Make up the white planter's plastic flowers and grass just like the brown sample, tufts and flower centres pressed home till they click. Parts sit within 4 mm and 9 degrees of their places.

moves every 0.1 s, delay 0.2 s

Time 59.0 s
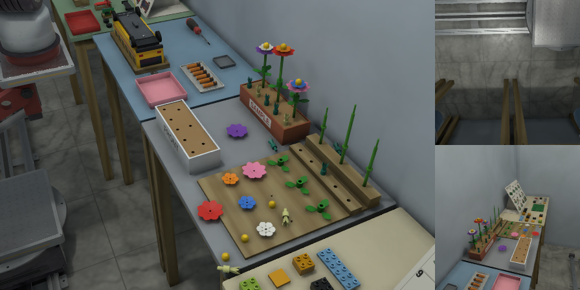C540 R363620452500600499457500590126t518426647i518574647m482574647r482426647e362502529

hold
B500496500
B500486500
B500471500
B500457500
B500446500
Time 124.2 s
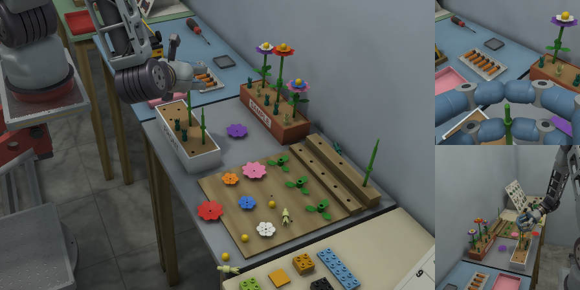C540 R485633477531542585594501466000t518492630i518505630m482510631r482491630e432523455

Ri500497499
hold
Rt500499500i500501500m500499499r500501499
Rt500494501i500508501m500504500r500496500
Rt500491501i500513500m500507500r500492500
Ri500512500m500507500r500492500
hold
Ri500503500
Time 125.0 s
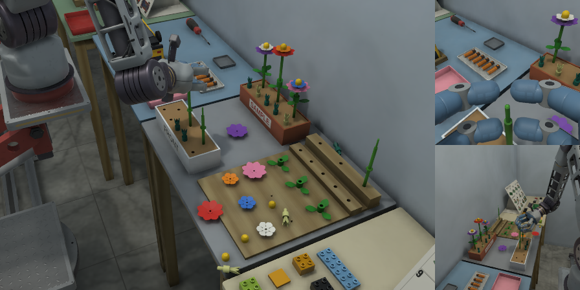C540 R485633477531542585594501466012t518485631i518513631m482514630r482486630e432523455

hold
hold
hold
R497497493t500499500i500501500m500501500r500499500
R495493486
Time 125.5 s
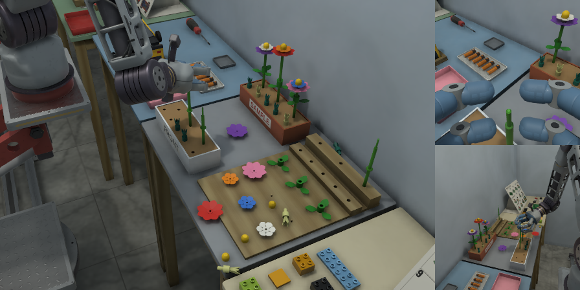C540 R485633477531542585594501466019t518482631i518518630m482518631r482482631e432523455

R493488479498498500500
R495486478494495501500m500501500
R508490479485488504500
R524500483475481506500
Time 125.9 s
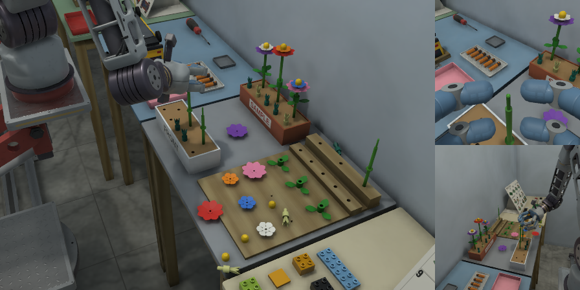C540 R483629470529544585595500467021t518481631i518518630m482518631r482481631e429522454

R540513488467478506500
R548523491465479503500
R552529493465479500500
R551532493467480498500
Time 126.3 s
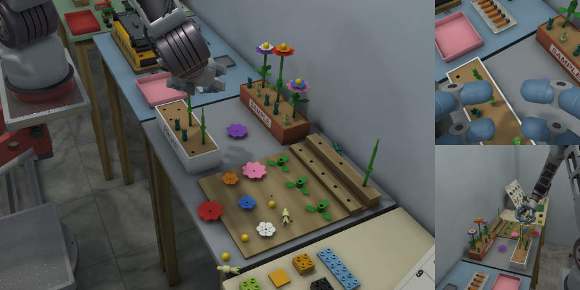C540 R494632463504575566600500493021t518481631i518519630m482519631r482481631e433521461

R550535493469480495500
R548538492472480493500
R545540491475479492500
R543542491478480491500
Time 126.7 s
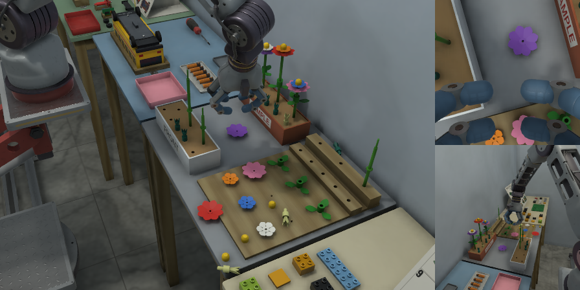C540 R517648457494598521596500527021t518481631i518519631m482519631r482481631e451529472

R540539491481482491500
R534534492483484491500
R525525494488488492500
R516517497492492494500
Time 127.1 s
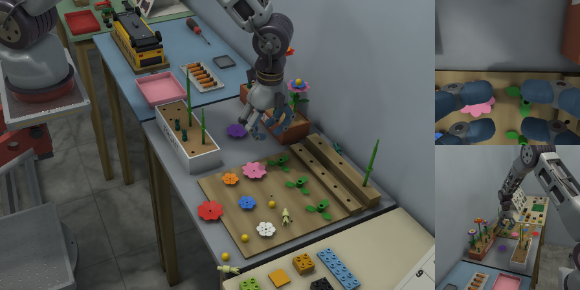C540 R533662453502600495587500549021t518481631i518519631m482519631r482481631e461537476

R507509498496496497500
R502504500
hold
hold
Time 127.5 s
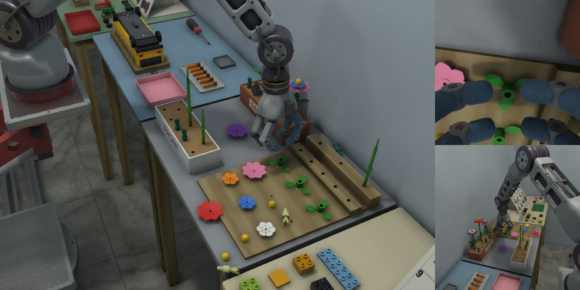C540 R539668451510599486582500558021t518481631i518519631m482519631r482481631e465542478

hold
hold
R500507499
R501515498500499500500
R501521498
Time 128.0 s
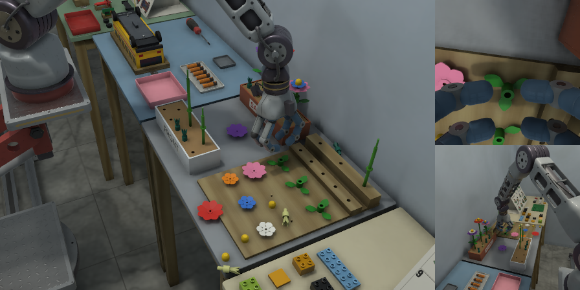C540 R539668451510599486582500558021t518481631i518519631m482519631r482481631e465542478

R501522499
R500520499
R500514500
R500507500
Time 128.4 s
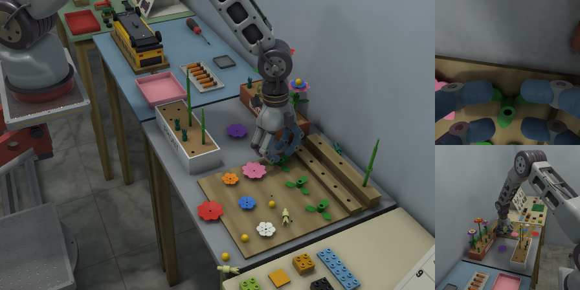C540 R539677451510599486581500558021t518481631i518519631m482519631r482481631e469547477

hold
hold
Rt500502500i500498500m500498500r500502500
Rt500505500i500495500m500495500r500505500
Rt500505500m500495500
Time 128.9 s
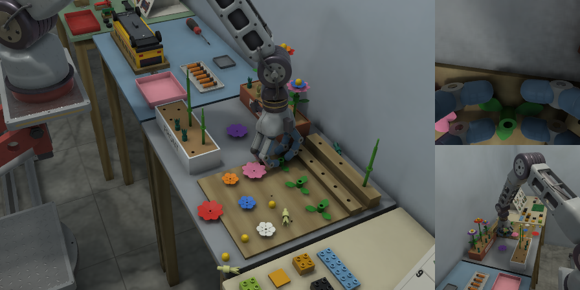C540 R540680451510599486581500558021t518481631i518519631m482519631r482481631e470549476

Rt500504500i500495500m500495500r500505500
Rt500501500i500499500m500499500r500501500
Rt500499498i500498498m500497498r500503498
Rt500501497i500495497m500494496r500506496
